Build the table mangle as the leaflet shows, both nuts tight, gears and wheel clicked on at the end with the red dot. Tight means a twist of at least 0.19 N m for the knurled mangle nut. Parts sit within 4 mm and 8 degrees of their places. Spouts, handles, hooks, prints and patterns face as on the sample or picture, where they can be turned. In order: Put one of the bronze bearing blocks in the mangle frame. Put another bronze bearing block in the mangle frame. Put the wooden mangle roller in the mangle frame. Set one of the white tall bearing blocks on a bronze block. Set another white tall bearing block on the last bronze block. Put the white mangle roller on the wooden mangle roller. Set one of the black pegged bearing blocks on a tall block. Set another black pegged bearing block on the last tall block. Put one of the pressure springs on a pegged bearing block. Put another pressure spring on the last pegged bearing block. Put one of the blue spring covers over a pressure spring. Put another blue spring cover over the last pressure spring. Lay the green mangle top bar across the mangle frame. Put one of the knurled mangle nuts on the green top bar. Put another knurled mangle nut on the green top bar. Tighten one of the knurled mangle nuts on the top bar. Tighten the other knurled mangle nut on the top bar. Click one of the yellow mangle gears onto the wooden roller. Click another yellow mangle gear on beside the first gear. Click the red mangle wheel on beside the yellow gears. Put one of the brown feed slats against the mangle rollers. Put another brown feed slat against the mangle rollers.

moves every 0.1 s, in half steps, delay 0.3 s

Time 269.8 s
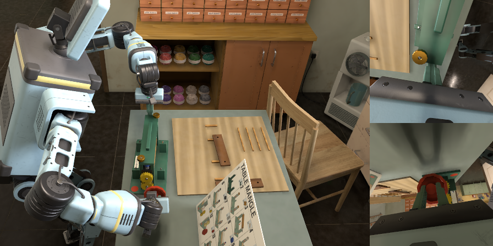C540 R488763452502562579400507498023e428682391 L478743542500600501400500500000e446684613

R491510520507500503500
R496508516
R497506511501500502500
R500504507
hold
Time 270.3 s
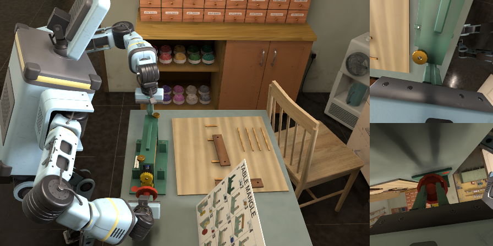C540 R481765456501550587400502501023e427685390 L478743542500600501400500500000e446684613

hold
R500500500
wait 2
R499498503
R499498505
R499500505
R500500507
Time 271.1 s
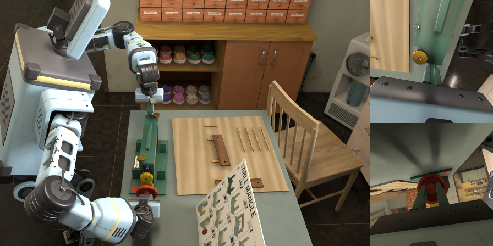C540 R481766457501550587400501501023e428686390 L478743542500600501400500500000e446684613

R501500509
R499500510
R499500510
R500500512
R502500511
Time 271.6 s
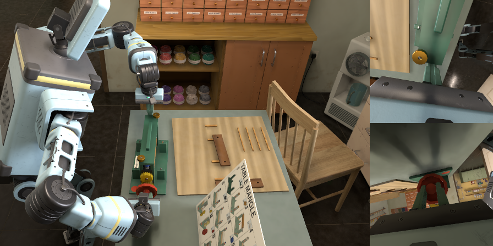C540 R481766459501550587400501501023e428686391 L478743542500600501400500500000e446684613

R501500509
R501500509
R499498510 L500500496
R499498510 L499500494
R499500510 L499500491
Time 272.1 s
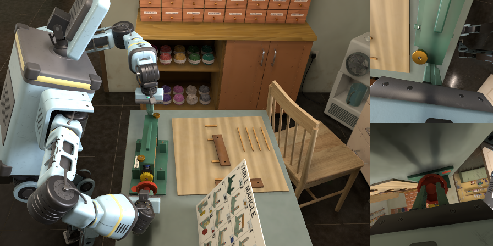C540 R481766462501550587400501501023e429686391 L478743542500600501400500500000e446684613

R499500514 L500500488
R499500517e502506499 L499500487
R500500519e502508499 L500500484
hold
hold
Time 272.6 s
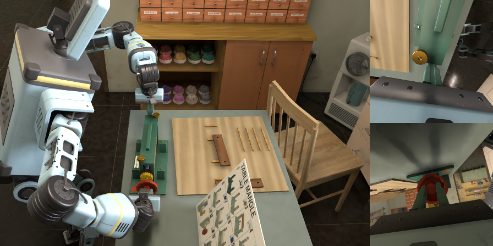C540 R481766463501550587400501501023e430686391 L478743542500600502400500500000e447684612

R500500523
R499500529
R500500535 L500500481
R500500539 L499500479
L500500477
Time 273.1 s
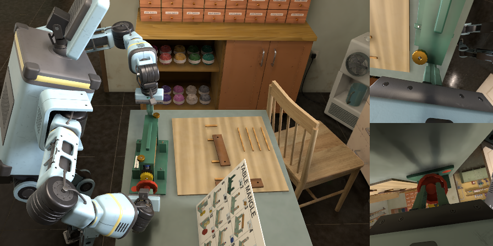C540 R481766463501550586400501501023e429686390 L478743542500600502400500499000e447684612

hold
R500500535 L499500479
R500500531 L500500484
R500500523 L499500487
R500500516 L499500491
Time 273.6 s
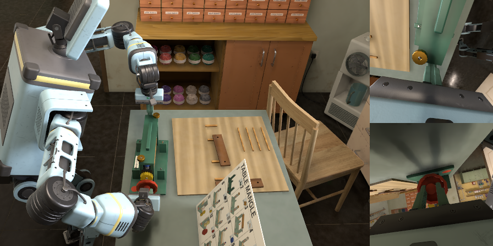C540 R481766464501551586400501501023e429686390 L478743542500600503400500499000e447684611

R501500509 L500500496
R499500503 L500500500
R501500497
R500500493 L499500498
hold
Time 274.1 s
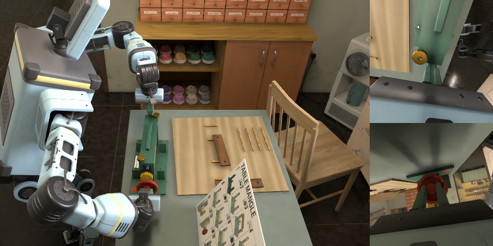C540 R481766464501550587400501501023e429686391 L478743542500600501400500500000e446684612

hold
hold
R500500500 L500490507
R500500504 L500476519
R499500505 L498458543500502500500
R499500505500500500510 L494446567502504499500
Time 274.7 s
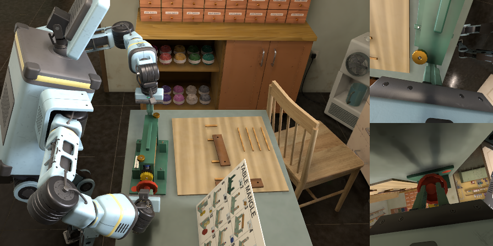C540 R481766463501550587400501501023e429686391 L478743542500600500400500500000e446684613

L481448596505512497500
R500498500 L466460614509518495500
R501492486 L460466623510522494500
R502486468499500498527 L458468624511524496500e426478594
R506476456e473490498 L456468625511522496500e417480590
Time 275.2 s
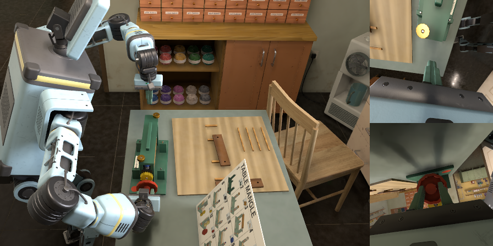C540 R481766464501550587400501501033e430686391 L476732556501600502400501505000e441678625

R517470455497500499500e478490499 L456470625511522496500e411488584
R543476474490500499500e505492501 L456472625512522497500e405496579
R570486500482500497500e538498505 L456470625512522497500e399496573
R597492521474498495500e566504509 L458470624512522497500e394500564
R611494533469498495500e583512513 L458470624512522497500e389506553
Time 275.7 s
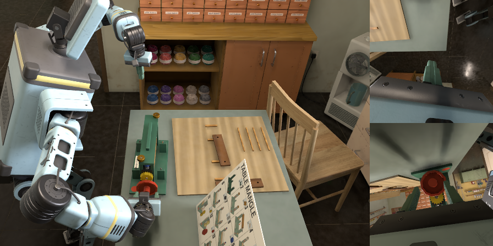C540 R483761455501551586400502501060e425684390 L465723590508599510403506525000e420674650

R613496551466500495500e589520519 L456468625512522497500
R605498565465500493500 L456468625512522497500
R591500581466498495500 L457470622513522499500
R580502594466498495500 L459470621515522498500
R571506602466500495500 L463474609513520499500e407512509
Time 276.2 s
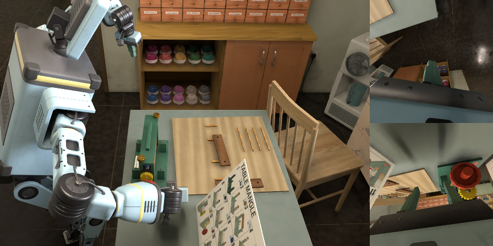C540 R508758461503570572400505499060e443686393 L454715623515597518411505546000e390675666

R569504603466500495500 L469476591511516498500
R567504602467500496500e607538592 L477482563506512499500
R567506602467498496500e606526609 L486492539504508500500
R568502601466498495500 L495496519
R567502602466498495500
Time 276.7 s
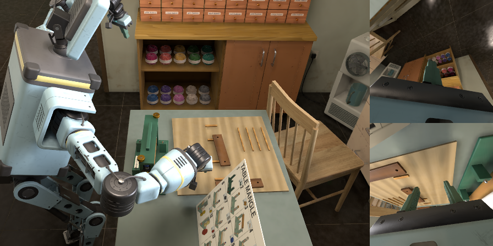C540 R529759487505588547401509495060e471700408 L443707654521594525421501562000e365679670

R564502602468498494500
R561504597469498495500
R551510581473498498500
R541518564479498496500
R524532537486498497500
